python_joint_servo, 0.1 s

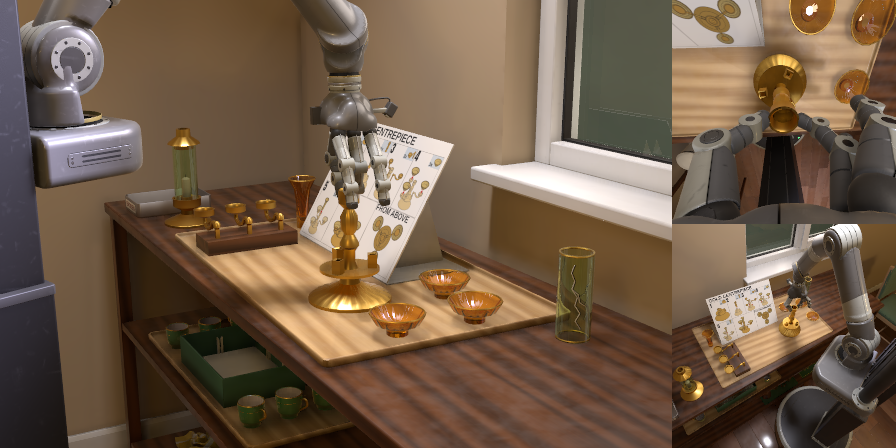R joints 8 31 -22 115 3 43 65, 489 -229 998, -2 -5 -100, -41 -91 5, 31, tips 0 -29 175, 30 95 176, 0 25 177, -30 94 176. Torso joints 865. Base. Camera -715 -1387 1374, 69 68 -26, 70 -71 -1
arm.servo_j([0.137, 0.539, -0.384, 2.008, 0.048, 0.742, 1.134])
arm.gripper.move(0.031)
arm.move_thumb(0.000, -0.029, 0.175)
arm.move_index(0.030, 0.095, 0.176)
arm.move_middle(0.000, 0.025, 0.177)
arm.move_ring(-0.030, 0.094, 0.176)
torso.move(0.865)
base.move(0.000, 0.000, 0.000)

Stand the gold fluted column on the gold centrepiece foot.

arm.servo_j([0.058, 0.570, -0.481, 1.987, 0.120, 0.796, 1.484])
arm.gripper.move(0.016)
arm.move_thumb(0.000, -0.004, 0.166)
arm.move_index(0.030, 0.094, 0.176)
arm.move_middle(0.000, -0.014, 0.159)
